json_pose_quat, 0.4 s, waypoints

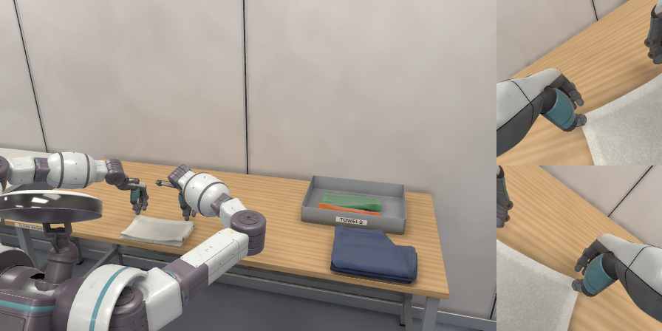R 923 -16 862, -6 3 -100, 100 3 -6, 20, tips 21 38 153, 30 78 155, 5 79 155. L 916 217 862, -4 -6 -100, -100 -2 4, 21, tips 21 -37 153, 30 -79 154, 6 -79 154. Base. Camera -588 -736 1799, 88 26 -40, 27 -96 -2
{"right": {"position": [0.923, -0.016, 0.862], "rotation": [0.032, -0.697, -0.716, 0.010], "gripper": 0.020, "thumb": [0.021, 0.038, 0.153], "index": [0.030, 0.078, 0.155], "middle": [0.005, 0.079, 0.155]}, "left": {"position": [0.916, 0.217, 0.862], "rotation": [0.036, 0.715, -0.698, 0.006], "gripper": 0.021, "thumb": [0.021, -0.037, 0.153], "index": [0.030, -0.079, 0.154], "middle": [0.006, -0.079, 0.154]}, "base": [0.000, 0.000, 0.000]}

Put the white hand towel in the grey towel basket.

{"right": {"position": [0.921, -0.015, 0.877], "rotation": [0.021, -0.697, -0.716, -0.005], "gripper": 0.039, "thumb": [0.021, 0.029, 0.153], "index": [0.030, 0.088, 0.155], "middle": [0.005, 0.088, 0.155]}, "left": {"position": [0.914, 0.216, 0.878], "rotation": [0.026, 0.715, -0.698, 0.018], "gripper": 0.039, "thumb": [0.022, -0.028, 0.153], "index": [0.030, -0.088, 0.154], "middle": [0.006, -0.089, 0.154]}}
